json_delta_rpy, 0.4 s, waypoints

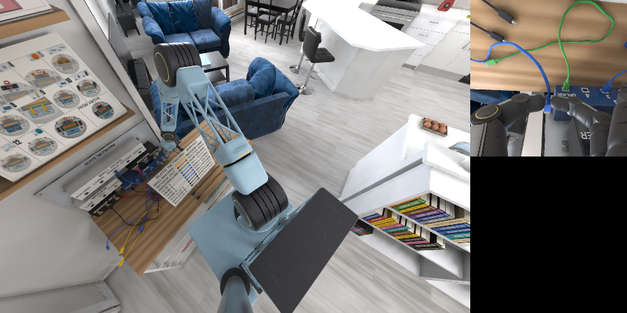R 789 76 972, 31 10 -95, -25 97 2, 7, tips 0 -17 158, 30 121 160, 0 13 161, -30 123 159. Base. Camera -7 157 1899, 41 -35 -84, -65 -76 0

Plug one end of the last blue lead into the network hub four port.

{"arm": {"position": {"x": -16.8, "y": 79.6, "z": -47.8}, "rotation": {"roll": 0.5, "pitch": -1.3, "yaw": 0.0}, "grip": 0.00, "thumb": {"thumb_x": 0.0, "thumb_y": 8.1, "thumb_z": -4.2}, "index": {"index_x": 0.0, "index_y": 5.5, "index_z": -5.7}, "middle": {"middle_x": 0.0, "middle_y": -12.8, "middle_z": -7.4}, "ring": {"ring_x": 0.0, "ring_y": 4.0, "ring_z": -4.1}}}
